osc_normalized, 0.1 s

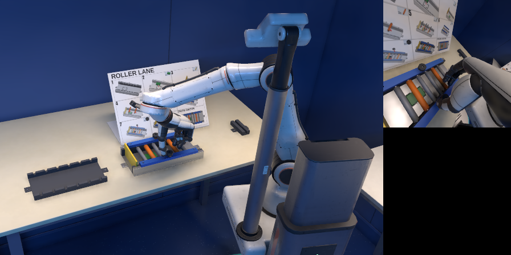R 322 371 72, 0 0 -100, 65 -76 -1, 55, tips 22 22 178, 34 99 178, 9 99 178, -14 57 94, -30 55 84. Base. Camera -1006 612 1054, 81 -19 -55, -18 -98 7

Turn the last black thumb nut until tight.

[0.010, 0.067, 0.001, 0.000, 0.000, 0.000, 0.42, 0.001, 0.014, -0.004, 0.000, 0.000, 0.000, 0.000, 0.000, 0.000, 0.000, 0.000, 0.000, 0.000, 0.000, 0.000, 0.000, 0.000, 0.000]
